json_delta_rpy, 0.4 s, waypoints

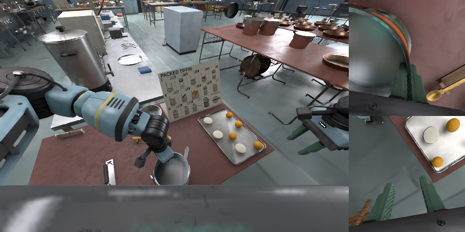R 310 -400 246, 0 0 -100, 100 4 0, 42. L 324 54 97, 0 0 -100, 77 63 0, 3. Base. Head 0 49. Camera 130 0 589, 66 0 -75, 0 -100 0

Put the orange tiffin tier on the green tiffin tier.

{"right": {"position": {"x": 0.2, "y": 0.8, "z": 0.0}}, "left": {"rotation": {"roll": -0.1, "pitch": -0.1, "yaw": 0.0}, "grip": 0.00}, "base": {"forward": 0.1, "left": 0.0, "turn_left": 0.0}, "head": {"pan": 0.0, "tilt": -0.1}}
